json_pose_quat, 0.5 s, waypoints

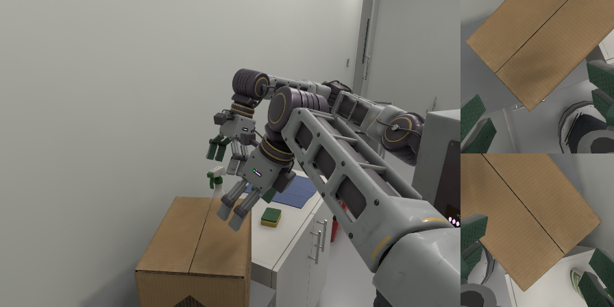R 487 -409 385, 36 10 -93, 26 -96 0, 112. L 488 -188 386, 29 -32 -90, -75 -66 -1, 112. Camera 629 322 705, -20 -91 -35, -97 22 -2
{"right": {"position": [0.487, -0.409, 0.385], "rotation": [0.027, -0.972, -0.131, -0.191], "gripper": 0.112}, "left": {"position": [0.488, -0.188, 0.386], "rotation": [0.088, 0.888, -0.402, 0.203], "gripper": 0.112}}

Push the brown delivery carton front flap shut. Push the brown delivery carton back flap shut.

{"right": {"position": [0.488, -0.411, 0.384], "rotation": [0.030, -0.973, -0.130, -0.190]}, "left": {"position": [0.489, -0.189, 0.385], "rotation": [0.088, 0.889, -0.403, 0.201]}}
